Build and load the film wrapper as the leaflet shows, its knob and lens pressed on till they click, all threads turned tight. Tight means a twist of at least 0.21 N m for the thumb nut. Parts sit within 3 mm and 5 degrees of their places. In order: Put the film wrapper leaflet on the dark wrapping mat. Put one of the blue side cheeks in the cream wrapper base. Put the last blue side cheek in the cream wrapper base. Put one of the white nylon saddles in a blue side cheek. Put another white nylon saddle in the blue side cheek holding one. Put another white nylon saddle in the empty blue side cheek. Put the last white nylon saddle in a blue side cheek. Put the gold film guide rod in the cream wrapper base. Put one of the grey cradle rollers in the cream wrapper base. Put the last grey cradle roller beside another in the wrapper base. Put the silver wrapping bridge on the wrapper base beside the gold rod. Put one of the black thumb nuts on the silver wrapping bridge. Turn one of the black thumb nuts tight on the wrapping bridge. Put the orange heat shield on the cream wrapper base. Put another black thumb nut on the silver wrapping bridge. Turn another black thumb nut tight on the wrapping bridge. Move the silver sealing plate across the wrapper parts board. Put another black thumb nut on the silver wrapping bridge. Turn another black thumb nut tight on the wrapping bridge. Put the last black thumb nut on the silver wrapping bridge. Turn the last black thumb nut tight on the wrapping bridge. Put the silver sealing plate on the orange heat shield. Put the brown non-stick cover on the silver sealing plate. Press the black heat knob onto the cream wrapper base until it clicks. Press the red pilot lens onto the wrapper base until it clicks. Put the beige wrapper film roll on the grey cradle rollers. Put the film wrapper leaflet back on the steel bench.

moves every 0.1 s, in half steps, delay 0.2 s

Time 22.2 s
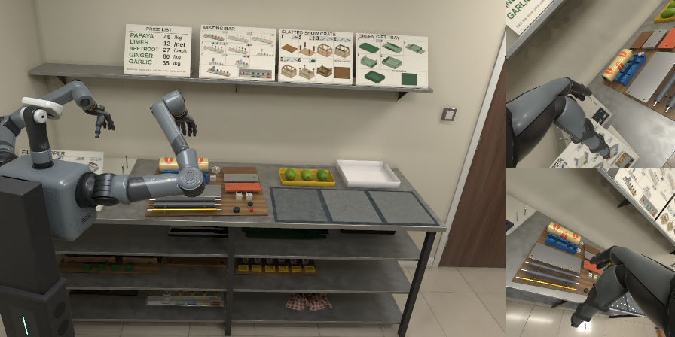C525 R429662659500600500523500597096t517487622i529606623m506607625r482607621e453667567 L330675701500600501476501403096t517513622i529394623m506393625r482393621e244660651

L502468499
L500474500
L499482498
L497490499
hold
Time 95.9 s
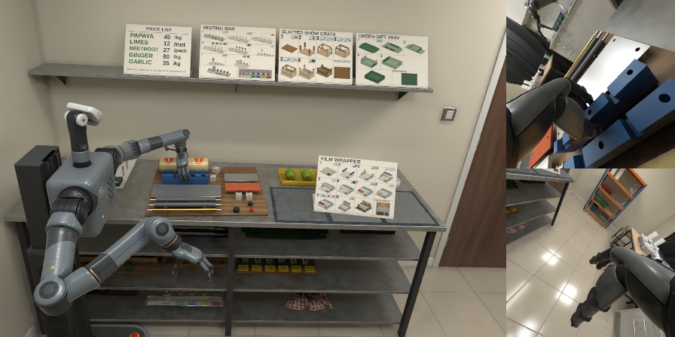C525 R459734525500600500600500505096t517487622i529606623m506607625r482607621e365719474 L413766768525597503489500599035t517479623i526427625m506427625r485427621e353708721

Lt500497501i500504500m500503500r500503500
Lt500495501i499507500m500505500r500505500
L500500500t500495500m500505500r500505500
Lt500494500i499507500m500505500r500505500
Lt500494500i499507500m500505500r500506500
Li499507500m500505500r500506500
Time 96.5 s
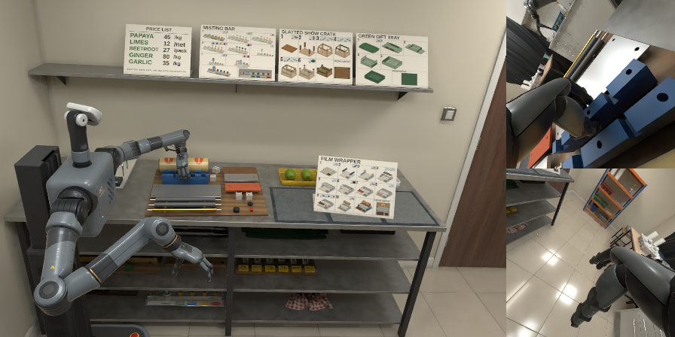C525 R459734525500600500600500505096t517487622i529606623m506607625r482607621e365719474 L413766768525597503489500599026t517475624i525433625m506431625r485431621e353708721

Lt500501499i500502499m500505500r500506500
Lt500491498i499507498m500502499r500502499
Lt502477493i499513496m500504498r500503499
Lt504465487i498519493m500506497r500504499
Lt504463485i498521492m500508497r500504499
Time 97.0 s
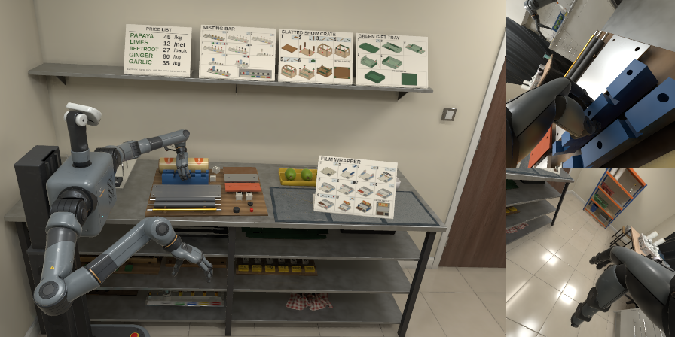C525 R459734525500600500600500505096t517487622i529606623m506607625r482607621e365719474 L413766768525597503489500599021t517474624i525437625m506437625r486437621e353708721

Lm500509496r500505498
Li498522491r500506498
Lt505465485
Lr500505498
L500498500
L500482500
L500462500
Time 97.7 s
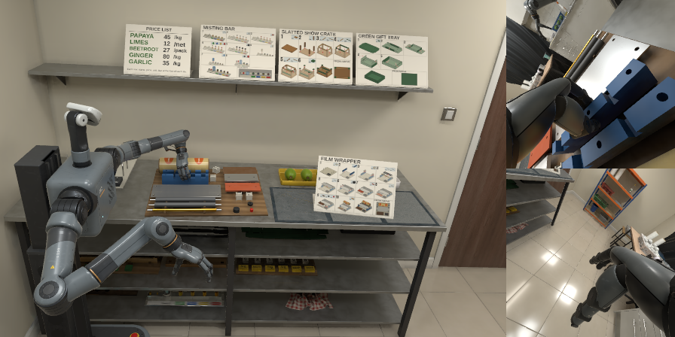C525 R459734525500600500600500505096t517487622i529606623m506607625r482607621e365719474 L413766768525597503489500599018t516471624i525437625m506437624r486437621e353708721

L500434500
L497412497
L493398494499496498500
L487398488500492500500e455452505
L469420476500484500500e425468500
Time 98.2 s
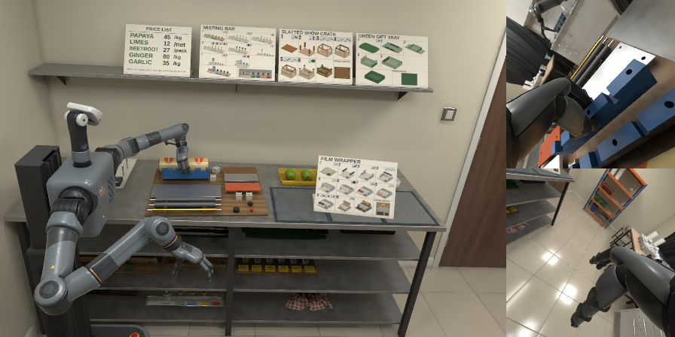C525 R459734525500600500600500505096t517487622i529606623m506607625r482607621e365719474 L413754768525597503489500599018t517471624i525437625m506437624r486437621e350703722

L452446465498476501500
L439468460498470501500
L434484457499466498500
L428494460499462498500
L431498467498462501500
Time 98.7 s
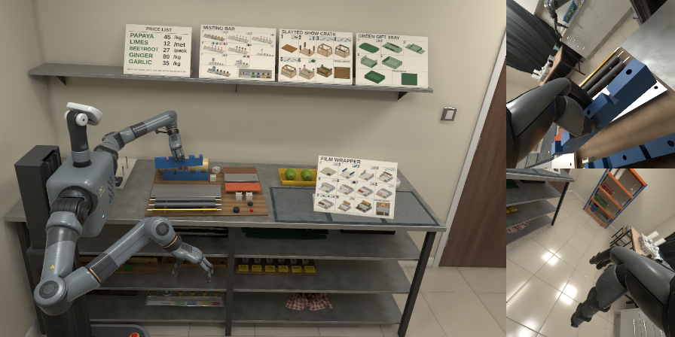C525 R459734525500600500600500505096t517487622i529606623m506607625r482607621e365718474 L403735762524597507472500596018t517471624i525437625m506437624r486437621e329699720

L435498476498462501500e423524453
L438498486498462501500e431518452
L440498496498462501500e444514456
L441498508500464500500e460526458
L440498522500464500500e475536463
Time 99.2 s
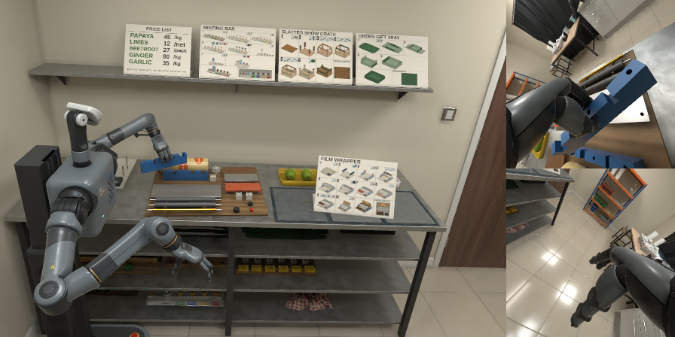C525 R459734525500600500600500505096t517487622i529606623m506607625r482607621e365718474 L385734755520597515440500580018t517471624i525437625m506437624r486437621e305708708

L438500533498462501500
L434500545498462501500
L429498560500462500500
L427496570503464501500e505514496
L423496571501466502500e512514502
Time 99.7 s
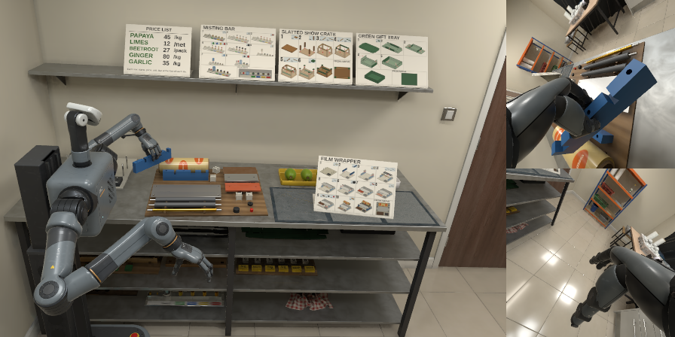C525 R459734525500600500600500505096t517487622i529606623m506607625r482607621e365718474 L368735762513597520416501553018t517471624i525437625m506437624r486437621e296713699

L422498574500466500500e506496509
L420498575500468500500e503482512
L419496573501472502500e506476515
L419494573503474501500e510468524
L420496575503474501500
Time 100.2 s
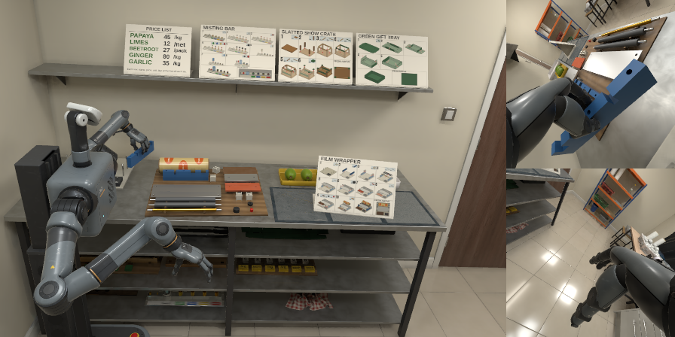C525 R459734525500600500600500505096t517487622i529606623m506607625r482607621e365718474 L346735782506597523403501523018t517471624i525437625m506437624r486437621e298713700

L420496575503474501500
L428504567501476502500
L443518553501482502500
L462526534503488503500
L485528517
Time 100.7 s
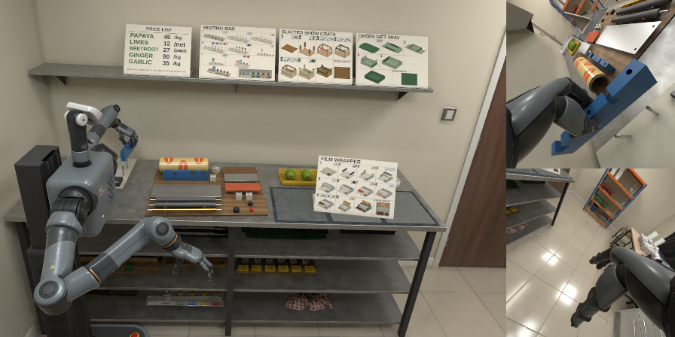C525 R459734525500600500600500505096t517487622i529606623m506607625r482607621e365718474 L325736802501597523400501499018t517471624i525437625m506437624r486437621e303703708

L498520505
hold
L501498497500500500500
hold
hold
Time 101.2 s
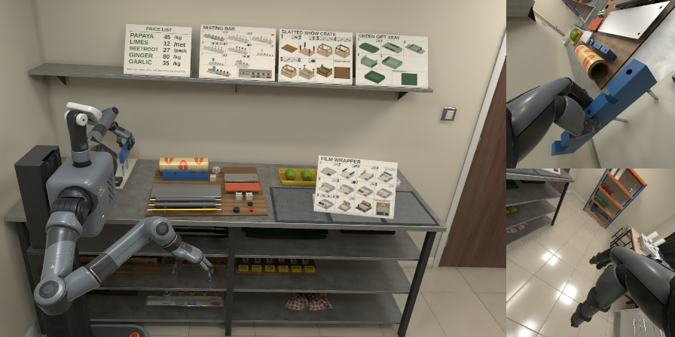C525 R459734525500600500600500505096t517487622i529606623m506607625r482607621e365718474 L320742807498597524400500494018t517471624i525437625m506437624r486437621e307702711

hold
Lt506465485m500508497r500504499
hold
hold
hold
L500502500
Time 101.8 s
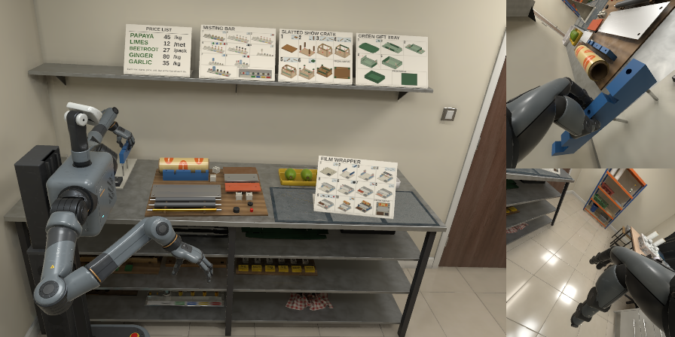C525 R459734525500600500600500505096t517487622i529606623m506607625r482607621e365718474 L320742807499597524400500494018t517471624i525437625m506437624r486437621e307702711

L500506500500502500500
L499506498
L499500498500502500500
hold
hold
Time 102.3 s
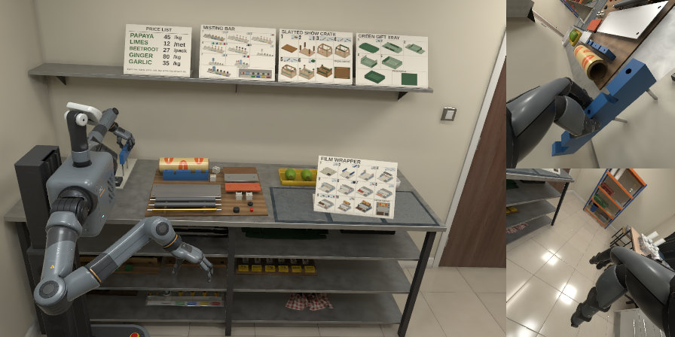C525 R459734525500600500600500505096t517487622i529606623m506607625r482607621e365718474 L320744807499597523400500495018t517471624i525437625m506437624r486437621e307702711

hold
L499502498500502500500
L498508501499504498500
L498512501
L500514500
L501516497
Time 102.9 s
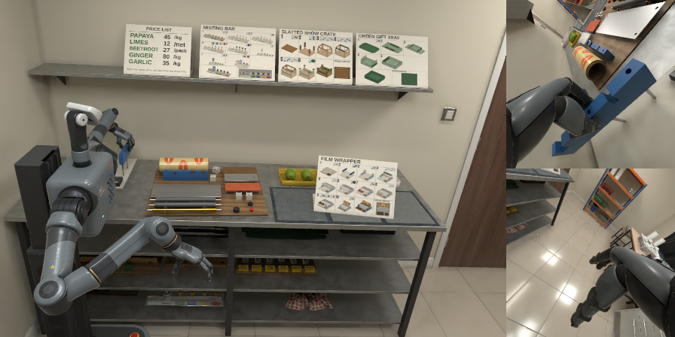C525 R459734525500600500600500505096t517487622i529606623m506607625r482607621e365718474 L320745807500597523400501497018t517471624i525437625m506437624r486437621e309702712

L501514497
L499512498
L498510501
L500504500
hold
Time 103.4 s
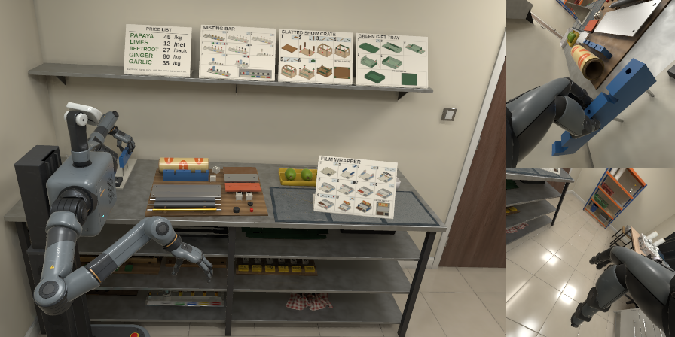C525 R459734525500600500600500505096t517487622i529606623m506607625r482607621e365718474 L320749807500597523400501497018t517471624i525437625m506437624r486437621e310703712

hold
hold
L499510498
L500524500
L500536500
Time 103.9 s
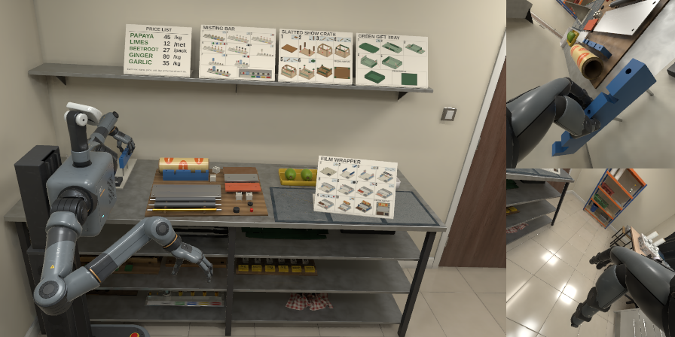C525 R459734525500600500600500505096t517487622i529606623m506607625r482607621e365718474 L320750807500597523400501497018t517471624i525437625m506437624r486437621e310703712

L500540500
L499542498
L499536498
L500526500
L500516500
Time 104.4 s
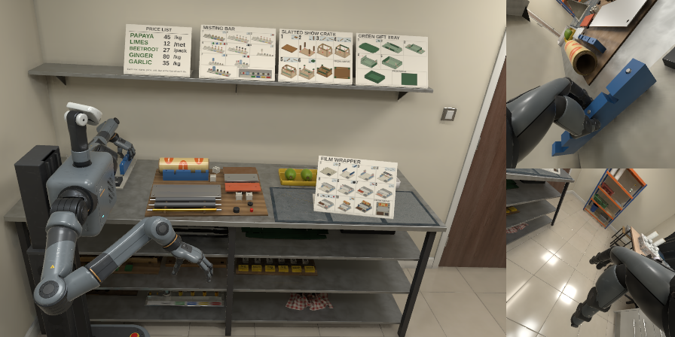C525 R459734525500600500600500505096t517487622i529606623m506607625r482607621e365718474 L320761807500597523400501497018t517471624i525437625m506437624r486437621e313706713

hold
L499500498
hold
hold
L500500500t502482495i499512497m500504499r500502499
Lt499500500i500501500m500501500r500501500
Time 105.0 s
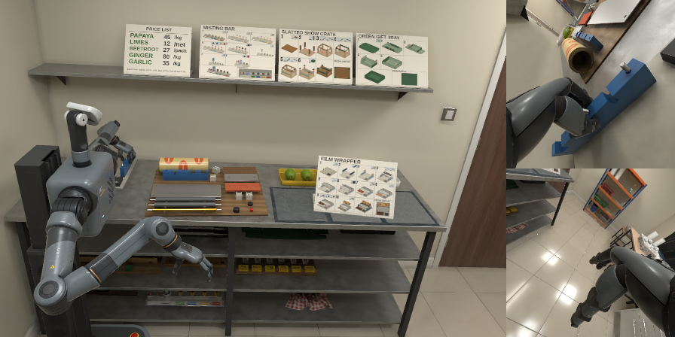C525 R459734525500600500600500505096t517487622i529606623m506607625r482607621e365718474 L320765807500597523400501497018t517471624i525437625m506437624r486437621e315707714

Lt500501500i500499500m500499500r500499500
Lt500501500i500499500m500498500r500498500
Lt500501499i500498499m500497499r500497500
Lt500502500i500497500m500497500r500497500
Lt500506499i501491499m500493500r499493500
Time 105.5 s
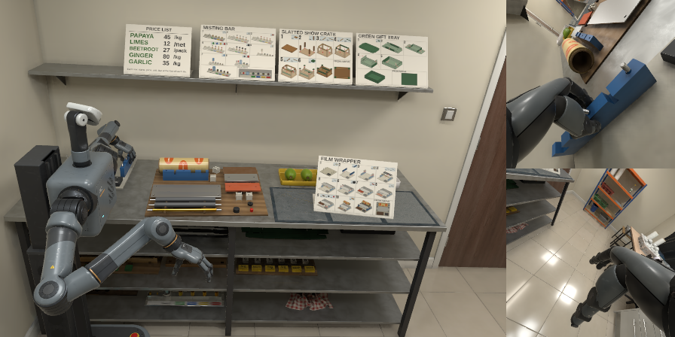C525 R459734525500600500600500505096t517487622i529606623m506607625r482607621e365718474 L320765807500597523400501497022t517474624i525435626m506435625r486436621e316706714

Lt500504500i501493499m500495500r500495500
Li500496499m500497500
Li500501500r500499500
Lt500499500i500501500
Li500501500
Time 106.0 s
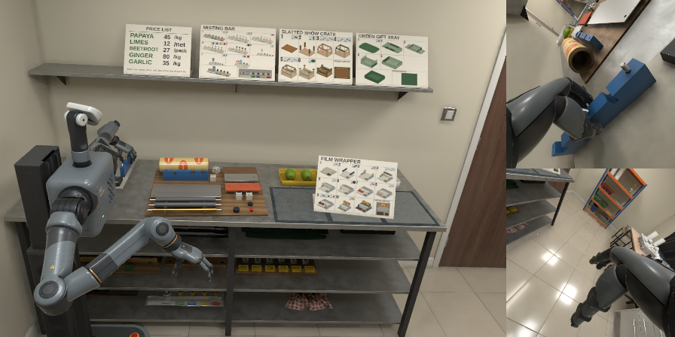C525 R459734525500600500600500505096t517487622i529606623m506607625r482607621e365718474 L320765807500597523400501497033t517479624i526428625m506429624r485429621e316706714

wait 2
L500486500
L500470500
L499452498
L499442498
L500438500
L502444499
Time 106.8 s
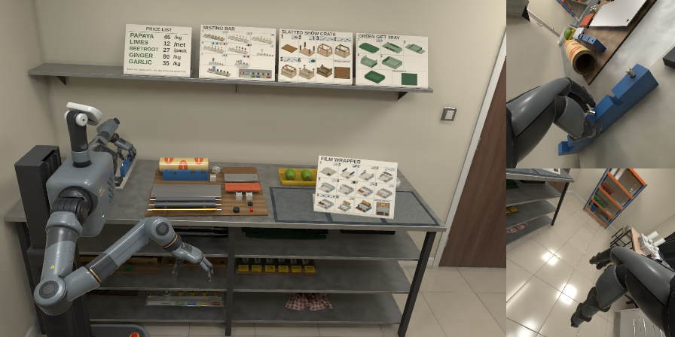C525 R459734525500600500600500505096t517487622i529606623m506607625r482607621e365718474 L320759807500597523400501497032t517478624i526429625m506429624r485429621e313706713

R500500500 L502458499
L500474500
L501486502
hold
hold
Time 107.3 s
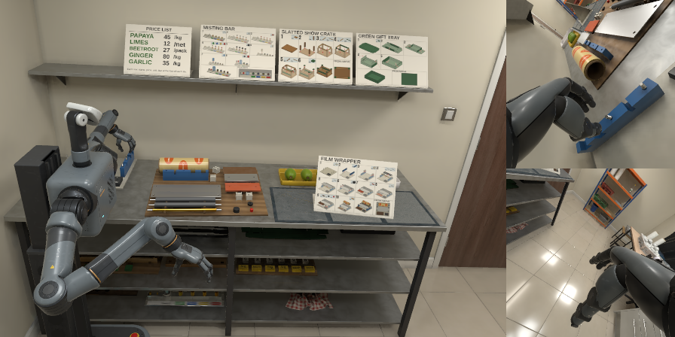C525 R459734525500600500600500505096t517487622i529606623m506607625r482607621e365718474 L320746807500597523400501497032t517478624i526429625m506429624r485429621e310702712

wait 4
L500502500
hold
hold
hold
Lt500501500i500498500
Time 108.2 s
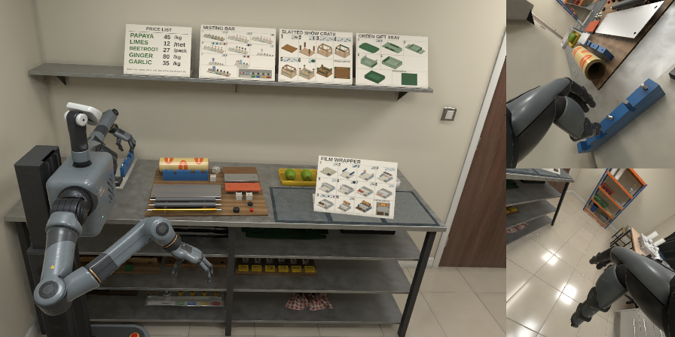C525 R459734525500600500600500505096t517487622i529606623m506607625r482607621e365718474 L320746807500597523400501497032t517478624i526429625m506429624r485429621e310702712

Lt499508501i501490502m500494501r500505498
Lt499521501i502477502m500483502r502521485
Lt500527500i503473500m500472501r502528468
Lt501527497i502476497m500471499r501525454
Lt501518497m500480498r500511461
Lr500502479
Li500497499r500500492
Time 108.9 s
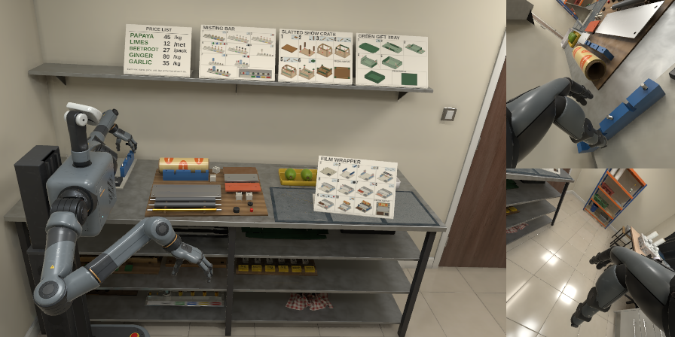C525 R459734525500600500600500505096t517487622i529606623m506607625r482607621e365718474 L320746807500597523400501497085t517504624i528400625m506403626r487458590e310702712

Lr500500497
L504492499t500495502i499505501m500506500
L513480499t500489502i499512501m500511500
L533480498m500512500e489502494
L561490497500498500500t500490501i499511500m500512500
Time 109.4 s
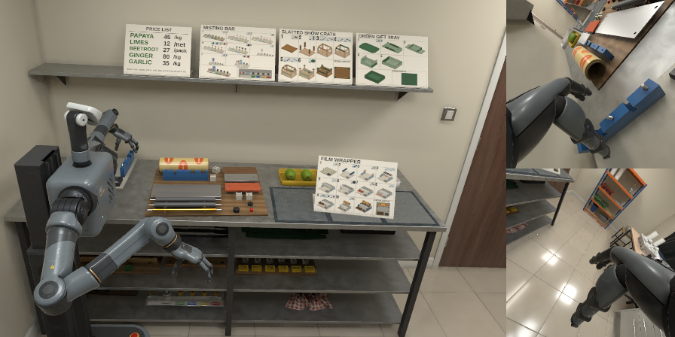C525 R459734525500600500600500505096t517487622i529606623m506607625r482607621e365718474 L320745807500597523400501497096t517512622i529396624m506394625r487460567e310702712

L587498498497496499500t500489500i499511500m500512500
L611500497497494497500t500490500i499511500m500512500
L621500497497494497500t500491500i499511500m500512500
L623502496499494496500t500490500i499511500m500512500
L623500494499494498500t499491500i499511500m500512500
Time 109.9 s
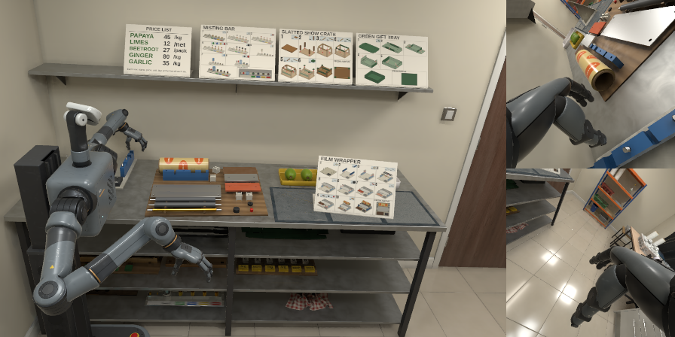C525 R459734525500600500600500505096t517487622i529606623m506607625r482607621e365718474 L339742806500598522400501494064t517495624i527415625m506414625r487460566e309707711

L624500492497494499500t499491500i499506500m500505500e529506512
L624500487497494497500t500491500i500504500m500504500
L622500482498494494500t500498499i500504499m500503499
L620500478498492494500t501488497i499509498m500509498r500499498
L618500473497492497500t500497500i500501500m500501500r500500501
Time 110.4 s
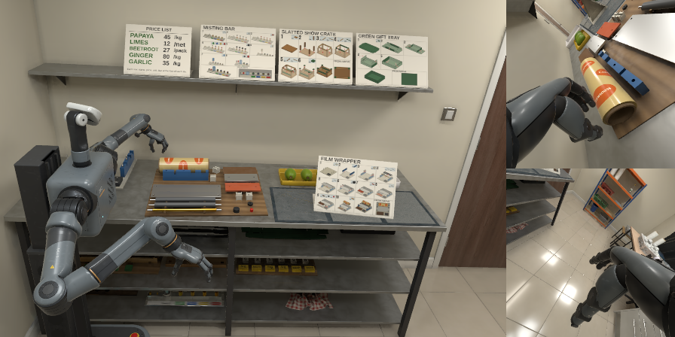C525 R459734525500600500600500505096t517487622i529606623m506607625r482607621e365718474 L373743804500598519401502488038t517482624i526428625m506427625r487460566e317710714

L618498466497492497500t500492499i500502500m500502500r500500499
L618500462498490494500t500502501i500496501m500496501r500500501
L616500456498490494500i500497500e529502508
L611500449496490495500
L609500444496488495500
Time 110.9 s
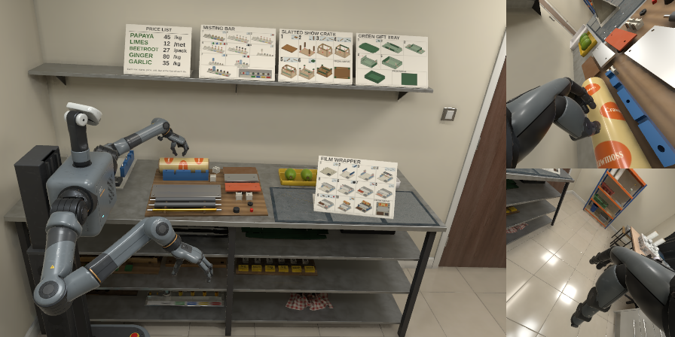C525 R459734525500600500600500505096t517487622i529606623m506607625r482607621e365718474 L405743795502599516402505480025t517474623i525432624m506432624r487460566e327712716

L608500440497488493500
L604500437497486493500
L600500432495486493500
L598500427495484493500
L595500424496484491500
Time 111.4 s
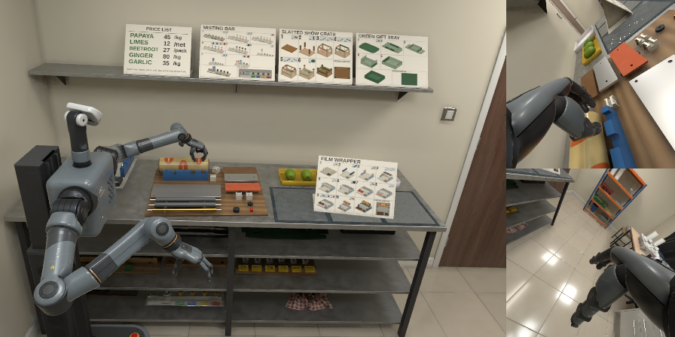C525 R459734525500600500600500505096t517487622i529606623m506607625r482607621e365719474 L435743779505599513405509469031t517477623i526429624m506429624r487459566e337713718

L591500419496482489500
L586502412494480490500
L579502406494480490500
L575500401496478489500
L567500398497474486500
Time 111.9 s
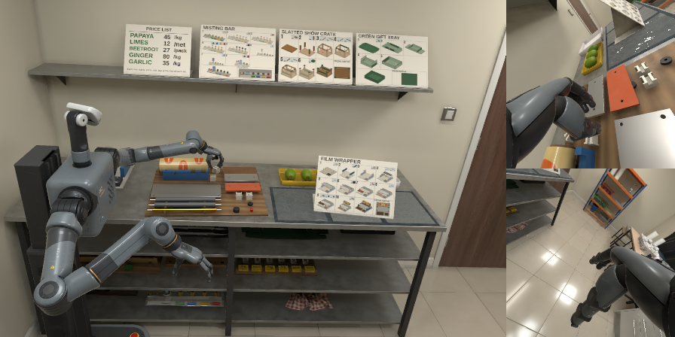C525 R459734525500600500600500505096t517487622i529606623m506607625r482607621e365718474 L461743758510599509413513453031t517477623i526429624m506429624r487459566e349717717

L559500393496472484500
L550502388496472484500
L544502384497470482500
L536500385497468482500
L525500385497466482500e552536452
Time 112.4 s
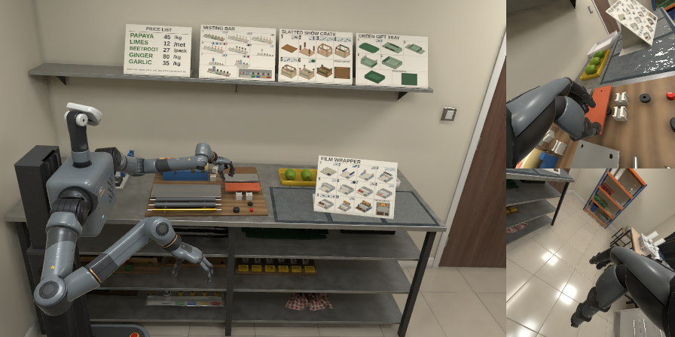C525 R459734525500600500600500505096t517487622i529606623m506607625r482607621e365718474 L478743729520598509429521433031t517477623i526429624m506429624r487459566e363728710

L516502395498468484500e546528454
L512502411499474486500
L508500434500480489500
L504500455500488494500
L503502475499494496500
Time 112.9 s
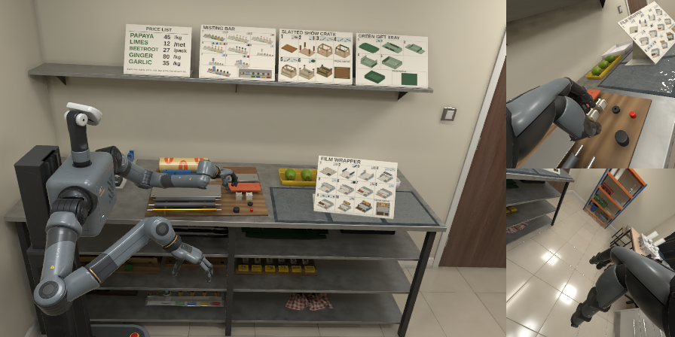C525 R459734525500600500600500505096t517487622i529606623m506607625r482607621e365718474 L485742700533593514455529415031t517477623i526429624m506429624r487459566e376737697

hold
hold
L500500500
hold
B500500503
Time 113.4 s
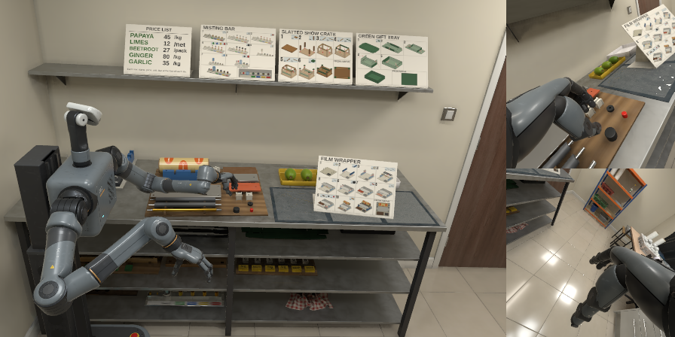C525 R459734525500600500600500505096t517487622i529606623m506607625r482607621e365718474 L486742693535592516462530413031t517477623i526429624m506429624r487459566e379739693

B500500512
B500500526
L498500505 B500500540
R500498506 L498502505500498500500 B500500552
L497502505 B500500561
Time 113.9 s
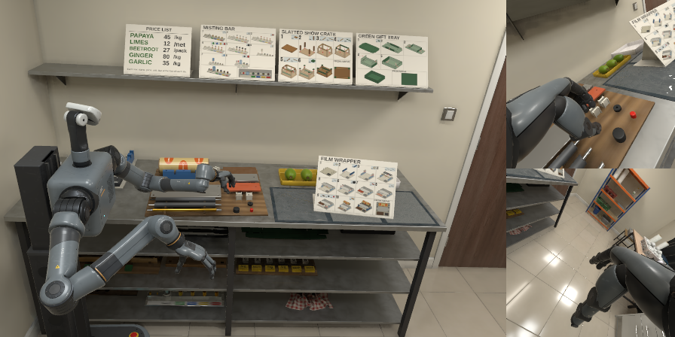C525 R462734531500600500600500510096t517487622i529606623m506607625r482607621e369718475 L481742700534592518466530411031t517477623i526429624m506429624r487459566e376739695

R501500502 B500500568
B500500573
R500500500 L498498500 B500500575
B500500575
B500500573
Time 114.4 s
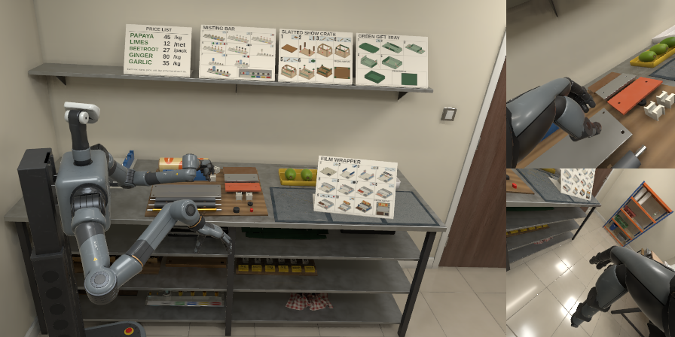C525 R473734565500600500594500534096t517487622i529606623m506607625r482607621e395718487 L450743733529592526489530405031t517477623i526429624m506429624r487459566e352739702

B500500568
B500500560
B500500550
B500500539
R500500498 L502500498 B500500526
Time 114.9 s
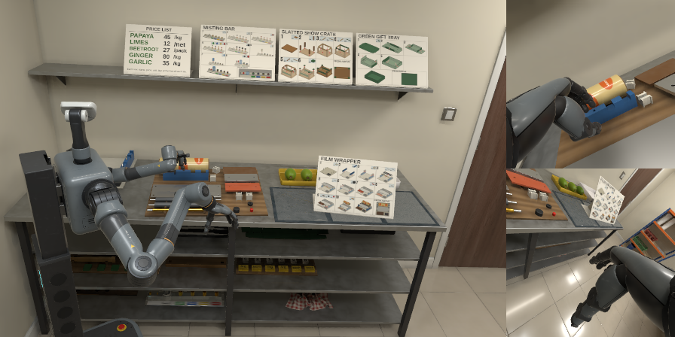C525 R476734601500600500583500556096t517487622i529606623m506607625r482607621e421718507 L411743759521592532513530406031t517477623i526429624m506429624r487459566e323739703

R501500496 L503500497 B500500512
L505498497
R501500496
hold
hold
